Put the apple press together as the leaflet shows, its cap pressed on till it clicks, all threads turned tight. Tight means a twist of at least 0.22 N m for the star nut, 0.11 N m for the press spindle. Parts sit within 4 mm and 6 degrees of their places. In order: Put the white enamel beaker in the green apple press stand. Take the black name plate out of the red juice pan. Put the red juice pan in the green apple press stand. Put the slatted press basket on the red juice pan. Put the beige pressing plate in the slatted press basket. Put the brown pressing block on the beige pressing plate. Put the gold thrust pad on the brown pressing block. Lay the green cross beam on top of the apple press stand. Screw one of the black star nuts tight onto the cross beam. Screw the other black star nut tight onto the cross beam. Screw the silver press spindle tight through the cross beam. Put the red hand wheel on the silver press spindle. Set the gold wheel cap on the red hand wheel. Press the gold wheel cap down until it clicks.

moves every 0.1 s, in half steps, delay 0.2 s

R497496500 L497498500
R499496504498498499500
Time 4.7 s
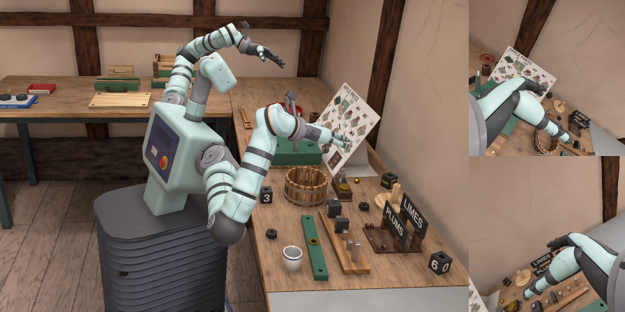C527 R569623527547542578582512444081t513490603i518589604m503590605e501663474 L538609655549530418423469443081t513510603i518411604m503411605e451624723

R510498517491490498500
R523498539480476497500e560488510
R536494566465462494500e591480518
R542490594451452489500e611462532
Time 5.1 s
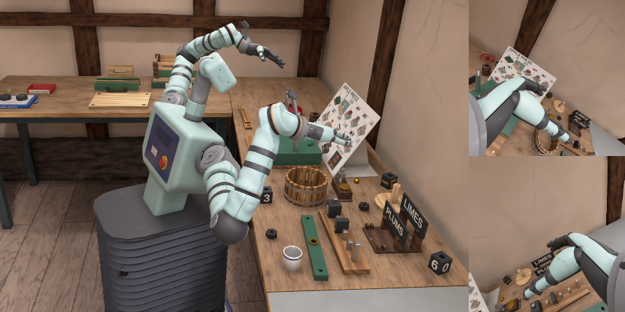C527 R571623529543545578585508449081t513490603i518589604m503590605e503663474 L538609655549530418423469443081t513510603i518411604m503411605e451624723

R540484614439448482500e614442547
R529474621429446475500e605424560 L496496502
R513468620424448471500e588412570
R500462607427456468500e561406573
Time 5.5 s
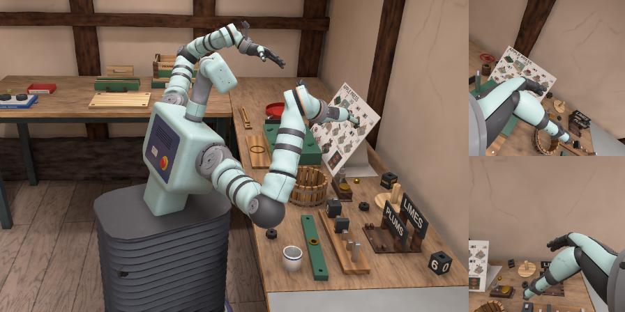C527 R581621554520577561598481492081t513490603i518589604m503590605e531650485 L539609655549530418424469443081t513510603i518411604m503411605e451624723

R496462586432466467500e536410569
R492466564443474473500e517426558
R491474538462484481500e506448539
R494484515481494488500e500474520
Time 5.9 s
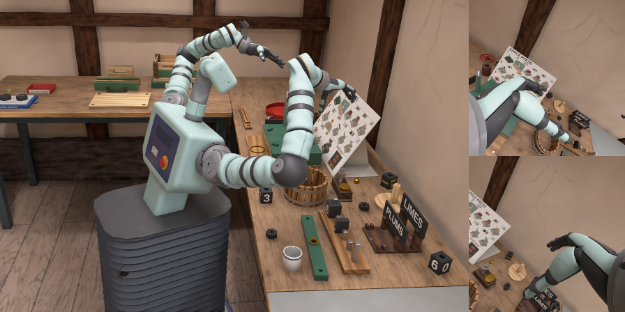C527 R581615571525593525590468530081t513490603i518589604m503590605e540634497 L538609655549530418423469443081t513510603i518411604m503411605e451624722

R496494505494498495500
hold
hold
hold
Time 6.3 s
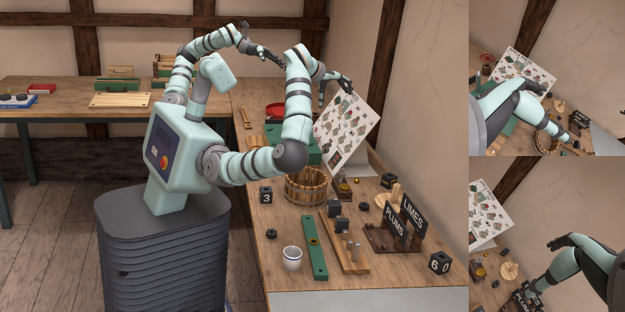C527 R581613574531594514586466539081t513490603i518589604m503590605e540627502 L538609655549530418423469443081t513510603i518411604m503411605e451624723

hold
hold
R496494499
R494494498
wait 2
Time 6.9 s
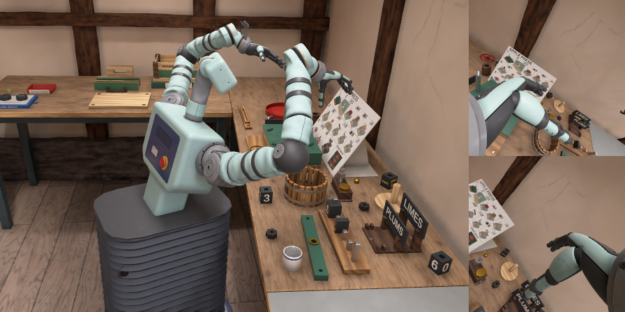C527 R580613574531594514586466539081t513490603i518589604m503590605e540627502 L538609655549530418423469443081t513510603i518411604m503411605e451624723

hold
L498498506504500498500
L503504530522498494500e505510504
L509512569552496491500e506524512
L510522614579494491500e508536516
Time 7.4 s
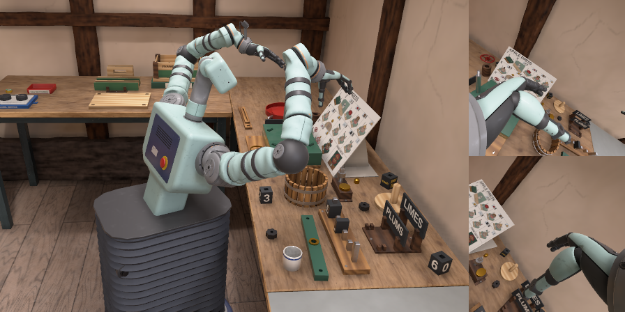C527 R580613574531594514586466539081t513490603i518589604m503590605e540627502 L539610657549532419423472442081t513510603i518411604m503411605e451625723

L505530658600492500500e504548521
L491536690610490512500e503552520
L470538702610488527500e496554519
L452536689597488537500e494546515
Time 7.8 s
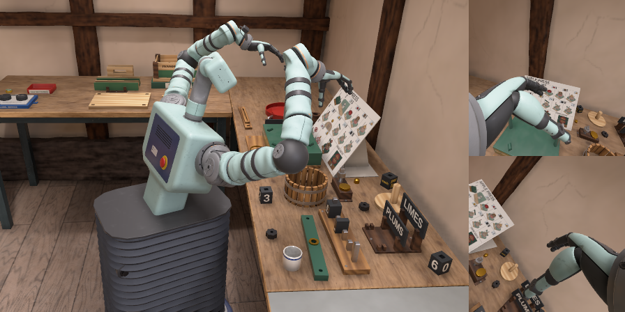C527 R580613574531594514586466539081t513490603i518589604m503590605e540627502 L541615681553567448425509434081t513510603i518411604m503410605e451632726

L446526649574488538500e496538512
L456514597546490529500e497526508
L475506544521494516500e500510503
L493500510508498506500
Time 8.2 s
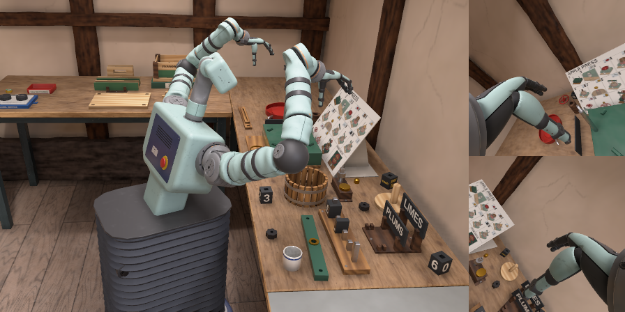C527 R580613575531594514586466539081t513490603i518589604m503590605e540627502 L532624723535593510423534446081t513510603i518411604m503410605e449642730

L498496499
hold
hold
hold
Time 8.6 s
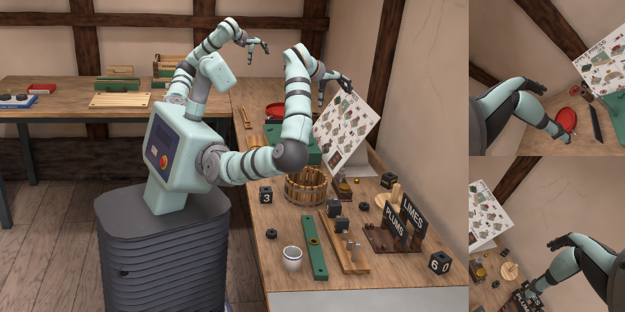C527 R580613574531594514586466539081t513490603i518589604m503590605e540627502 L528625729528594519422534447081t513510603i518411604m503410605e448643730

hold
L495494496
hold
hold
hold
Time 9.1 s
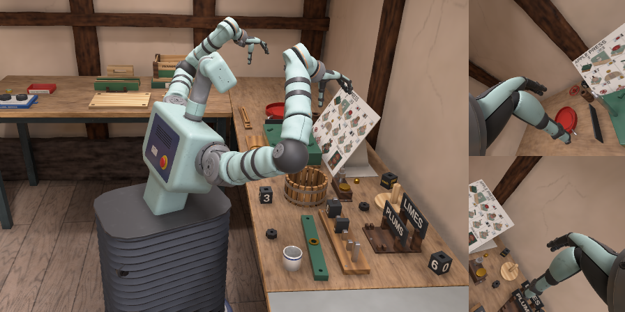C527 R580613574531594514586466539081t513490603i518589604m503590605e540627502 L528625728528594519422534447081t513510603i518411604m503410605e448643730

B498498500
B494493501
B489486502
B484478503
B479471504
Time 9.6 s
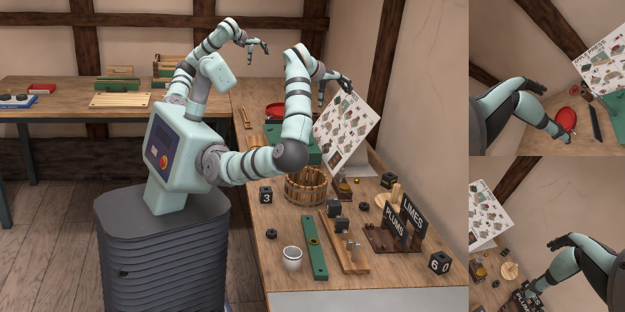C527 R580613573531594513586466539081t513490603i518589604m503590605e539627498 L527626727528594519422534447081t513510603i518411604m503410605e447643726

B474466505
R499498494 B470461506
B466456507
B463452508
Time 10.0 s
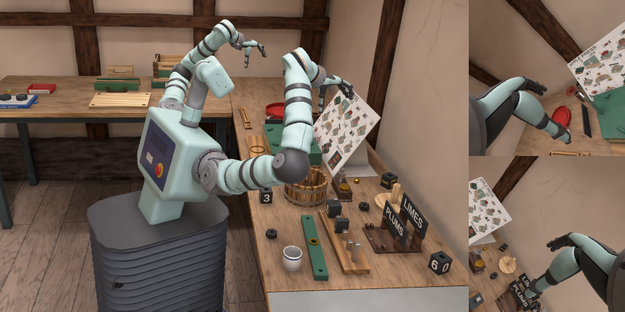C527 R578613557531594514585466540081t513490603i518589604m503590605e538627481 L523625710528594520423534446081t513510603i518411604m503410605e443642707

B461449508
B460447507
B459445508
B459445508
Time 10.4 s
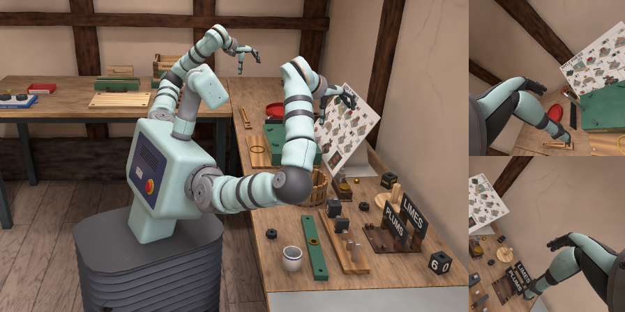C527 R574612533531594515584466542081t513490603i518589604m503590605e537627456 L516625685527594520424534444081t513510603i518411604m503410605e436643679

B460447508
B461450507
B463452507
B466455507
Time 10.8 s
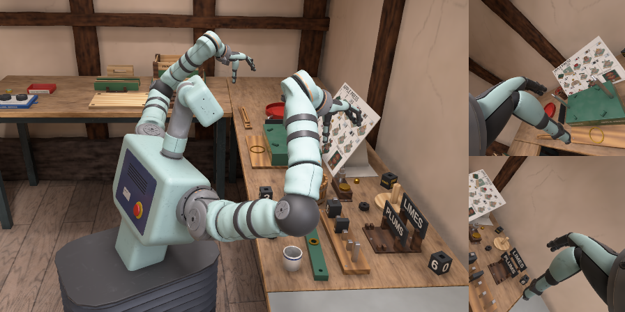C527 R572613506530594516583466544081t513490603i518589604m503590605e536627428 L510625656527594521426534442081t513510603i518411604m503410605e430643650

B470460506
B474466505
B479472504
B483478503
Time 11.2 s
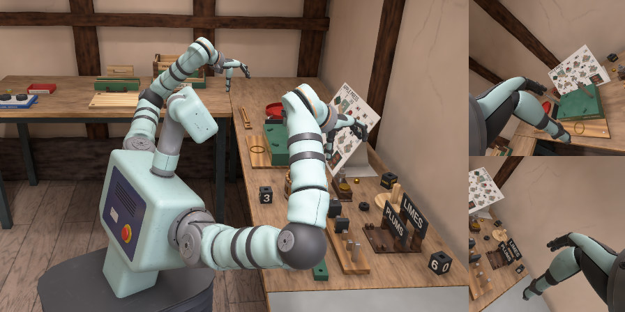C527 R571613487530594516582466545081t513490603i518589604m503590605e536627412 L506625636526594522427534441081t513510603i518411604m503410605e427643631

B488485502
B494492501
hold
hold
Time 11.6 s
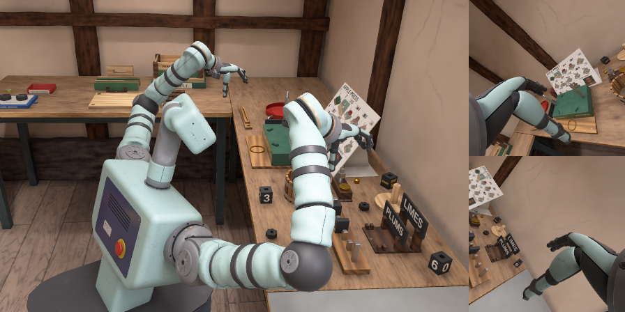C527 R570613475530594517582466546081t513490603i518589604m503590605e536627400 L504625624526594522427534440081t513510603i518411604m503410605e424643619

hold
hold
hold
hold
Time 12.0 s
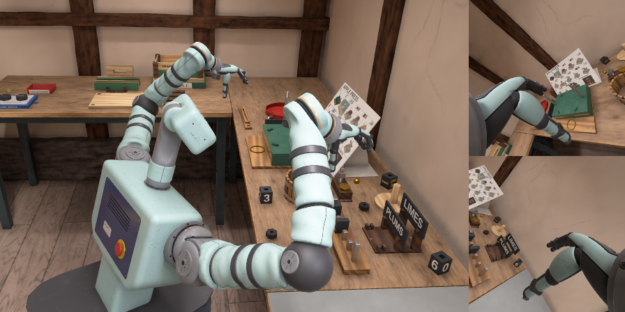C527 R570613476530594516582466546081t513490603i518589604m503590605e537627400 L504625624526594522427534440081t513510603i518411604m503410605e424643618

hold
hold
hold
hold
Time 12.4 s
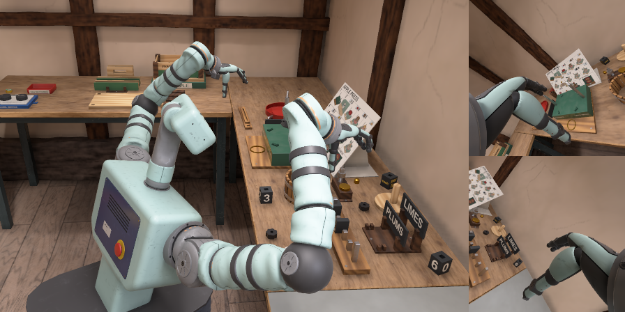C527 R570613475530594517582466546081t513490603i518589604m503590605e537627399 L504625624526594522427534440081t513510603i518411604m503410605e424643618

L504506481500506503500t500499500i500503501m500501500
L513518460502514504500t500492502i500505501m500503500
L521528441501524506500t500499500i500501500m500502500
L528536426501530508500t500494502i500503501
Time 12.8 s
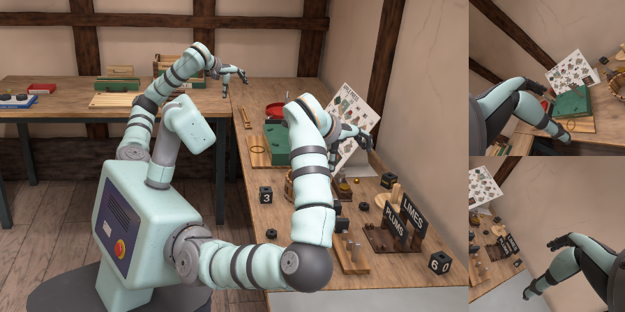C527 R570613475530594517582466546081t513490603i518589604m503590605e537627399 L505626622526594521426533442081t513510603i518412604m503411605e425643618

L532542417503532510500t499500500i500501500m500503500
L533544412503534510500t499500500i500501500e545524503
L533544412503536510500t500501500m500502500e554526501
L533544412503536510500e557524497
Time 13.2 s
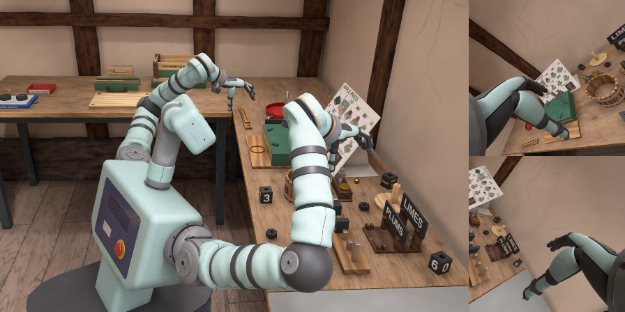C527 R570613475530594517582466546081t513490603i518589604m503590605e537627399 L511634607524595518414530459078t513505605i518415606m503413605e429645618

L533544412503534510500e559522494
L533544412506534509500e564526490
L531544411507536508500e567530487
L532544414505534506500e568532483
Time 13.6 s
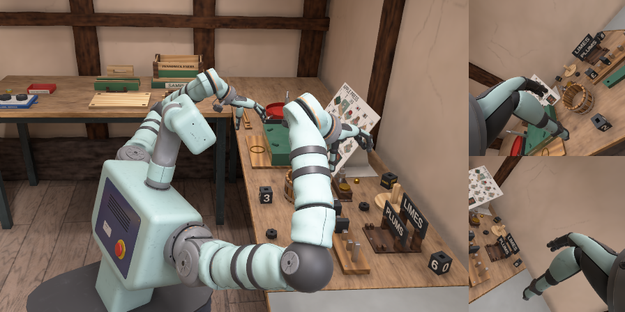C527 R570613475530594517582466546081t513490603i518589604m503590605e536627399 L520646585521597515403523487078t512506605i518415605m503415605e445651617

L532544414505534506500e572536476
L533544412508534506500
L531546411508534506500
L530544413508534506500
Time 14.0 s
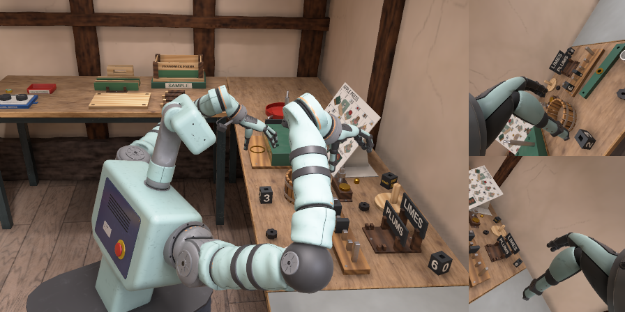C527 R570613475530594517582466546081t513490603i518589604m503590605e536627399 L527657566519597515403517515078t512506605i518415605m503415605e460657612

L532542414508534503500
L532544414509534502500e565548449
L532546414509536502500e562552444
L530548415509534502500e556550442
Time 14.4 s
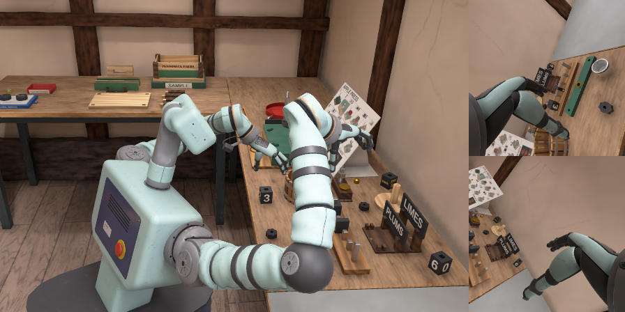C527 R570613475530594517582466546081t513490603i518589604m503590605e536627399 L534666548519597517408512537078t512506605i518415605m503415605e472662606

L530550415509534502500e550550440
L529554417509534502500e542550437
L527558420508532499500e534552438
L525564426508530499500e524556441
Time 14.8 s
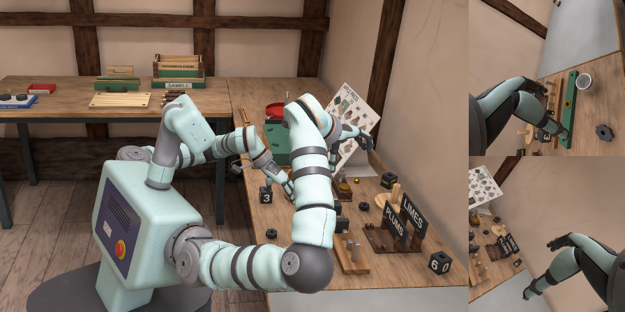C527 R570613475530594517582466546081t513490603i518589604m503590605e537627400 L542678529522596519421506561078t512506605i518415605m503415605e485672592

L523570435507526498500
L519572447505522496500
L511564466504514498500
L504548485501506498500
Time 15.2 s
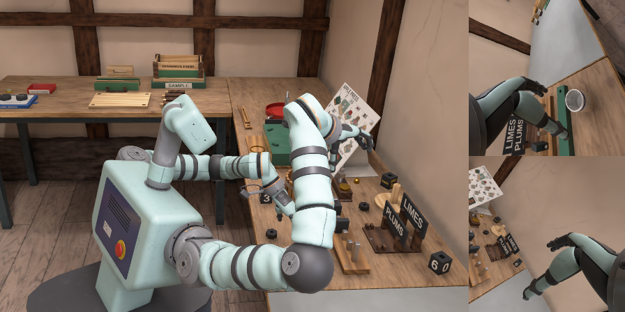C527 R570613475530594517582466546081t513490603i518589604m503590605e537627400 L549695511526594520439501579078t512506605i518415605m503415605e491685577

L500524497
L497506500
hold
hold
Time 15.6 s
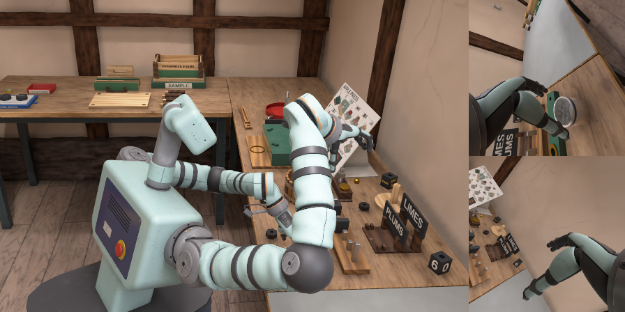C527 R570613475530594517582466546081t513490603i518589604m503590605e537627400 L550704507528594520443500582078t512506605i518415605m503415605e490690575

hold
hold
L498496503
hold
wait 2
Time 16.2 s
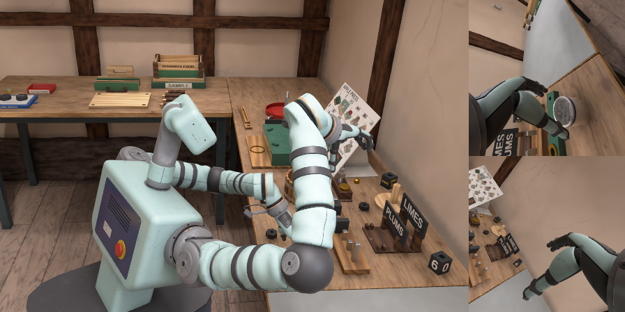C527 R570613475530594517582466546081t513490603i518589604m503590605e537627400 L551704507528594520443500582078t512506605i518415605m503415605e490690575

L493510502
L489524504
L492534504
L495538504
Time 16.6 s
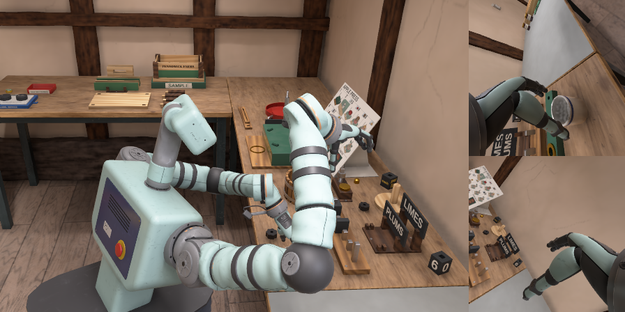C527 R570613475530594517582466546081t513490603i518589604m503590605e537627400 L550707508528594519443500582078t512506605i518415605m503415605e489692576

L496532502
L496522499
L496510499
L497502500
